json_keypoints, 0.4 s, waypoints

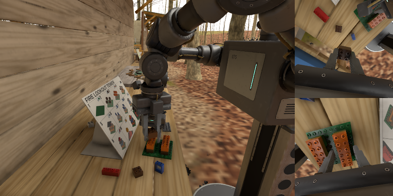R 487 -9 808, 0 0 -100, 96 -27 0, 50. L 511 170 962, 0 0 -100, -95 -32 0, 31. Base. Camera 557 622 1237, -7 -94 -34, -100 7 1
{"right": {"points": [486.7, -9.5, 928.2, 453.6, 0.5, 808.2, 520.5, -18.4, 808.3]}, "left": {"points": [510.8, 169.7, 1082.2, 487.1, 161.6, 962.2, 534.9, 177.9, 962.3]}, "base": [0.0, 0.0, 0.000]}

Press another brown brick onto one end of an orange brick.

{"right": {"points": [488.8, -62.2, 969.4, 457.2, -47.6, 849.5, 520.2, -77.0, 849.4]}, "left": {"points": [499.8, 147.4, 1071.1, 490.9, 142.7, 951.1, 509.0, 152.1, 951.1]}}
